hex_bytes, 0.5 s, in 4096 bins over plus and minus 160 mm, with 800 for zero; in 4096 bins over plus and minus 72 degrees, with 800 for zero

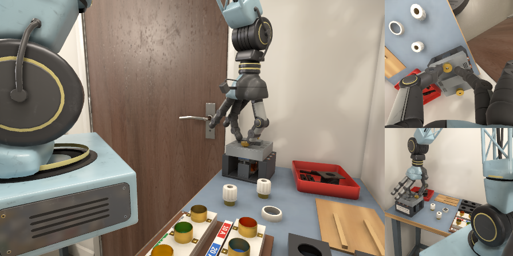R 156 125 617, -2 100 2, -51 -3 86, 25, tips 0 -25 176, 30 125 157, 0 23 178, -30 125 157. Camera 264, 0 17 99, 100 0 0

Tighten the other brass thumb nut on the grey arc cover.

8117FA83D80E8252F5E8780080E802800800800800773807800800800
